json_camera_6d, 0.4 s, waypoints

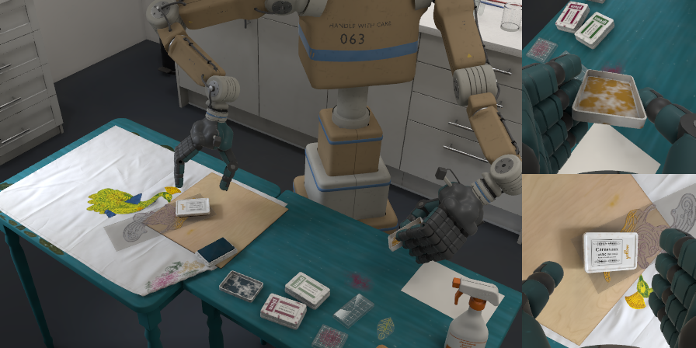R -170 12 1719, -24 92 30, -95 -17 -24, 108, tips 0 -68 180, 43 65 184, 14 65 184, -14 65 184, -43 65 184. L 369 148 1459, -76 55 34, 4 -49 87, 58, tips 0 44 180, 43 -40 183, 14 -40 183, -14 -40 183, -43 -40 183. Camera 1147, -1 -80 -60
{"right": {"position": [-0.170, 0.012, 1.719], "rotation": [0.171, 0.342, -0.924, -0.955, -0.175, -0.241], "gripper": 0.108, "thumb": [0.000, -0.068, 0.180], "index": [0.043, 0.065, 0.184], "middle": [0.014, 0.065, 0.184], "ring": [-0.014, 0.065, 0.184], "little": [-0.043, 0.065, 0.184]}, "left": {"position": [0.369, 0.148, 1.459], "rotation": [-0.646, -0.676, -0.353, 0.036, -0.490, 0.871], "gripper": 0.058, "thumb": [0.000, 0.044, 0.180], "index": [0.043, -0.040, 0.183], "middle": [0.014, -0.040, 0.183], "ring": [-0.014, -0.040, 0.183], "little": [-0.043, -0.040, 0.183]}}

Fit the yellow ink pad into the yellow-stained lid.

{"right": {"position": [-0.176, 0.012, 1.724], "rotation": [0.173, 0.356, -0.918, -0.953, -0.176, -0.248], "gripper": 0.109, "thumb": [0.000, -0.069, 0.180], "index": [0.043, 0.065, 0.184], "middle": [0.014, 0.065, 0.184], "ring": [-0.014, 0.065, 0.184], "little": [-0.043, 0.065, 0.184]}, "left": {"position": [0.369, 0.148, 1.459], "rotation": [-0.646, -0.677, -0.353, 0.036, -0.489, 0.871], "gripper": 0.043, "thumb": [0.000, 0.020, 0.174], "index": [0.043, -0.030, 0.181], "middle": [0.014, -0.029, 0.181], "ring": [-0.014, -0.030, 0.181], "little": [-0.043, -0.030, 0.181]}}
